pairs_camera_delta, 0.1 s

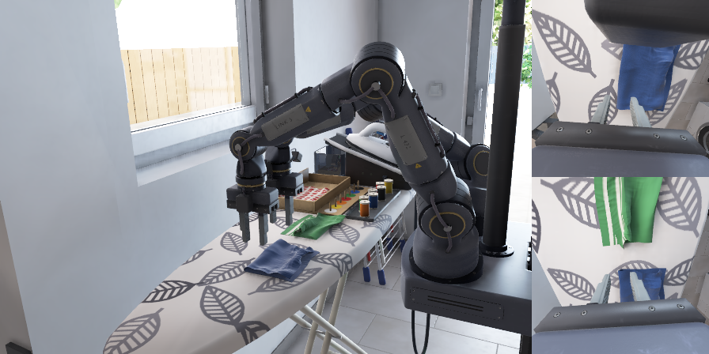R 39 107 1168, 6 96 27, 87 9 -49, 35. L -26 141 1062, 5 96 27, 87 9 -48, 35. Base. Camera 1399, -5 -96 -26

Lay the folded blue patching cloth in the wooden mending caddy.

R: position x=-4 y=+31 z=-14 rotation rx=-0.2 ry=-0.1 rz=+0.2 | L: position x=-5 y=+31 z=-15 rotation rx=-0.2 ry=+0.0 rz=+0.1
